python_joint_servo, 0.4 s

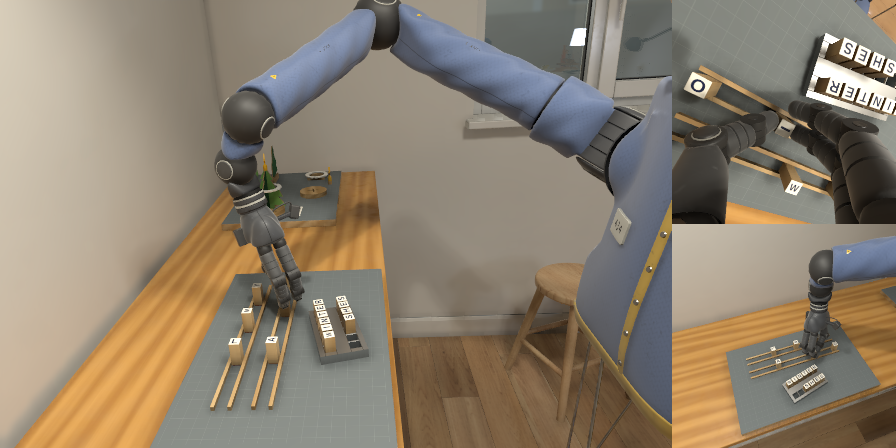R joints 123 27 -126 100 -66 41 41, 727 -128 69, -27 10 -96, -44 87 22, 11, tips 0 -18 176, 15 14 177, -15 18 178. Torso joints 489. Base. Camera 558 710 543, 7 -93 -37, -100 -5 -6
arm.servo_j([2.138, 0.470, -2.193, 1.739, -1.151, 0.723, 0.712])
arm.gripper.move(0.011)
arm.move_thumb(0.000, -0.018, 0.176)
arm.move_index(0.015, 0.014, 0.177)
arm.move_middle(-0.015, 0.018, 0.178)
torso.move(0.489)
base.move(0.000, 0.000, 0.000)

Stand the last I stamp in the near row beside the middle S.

arm.servo_j([2.160, 0.474, -2.176, 1.739, -1.174, 0.747, 0.724])
arm.gripper.move(0.007)
arm.move_thumb(0.000, -0.016, 0.175)
arm.move_middle(-0.015, 0.015, 0.177)
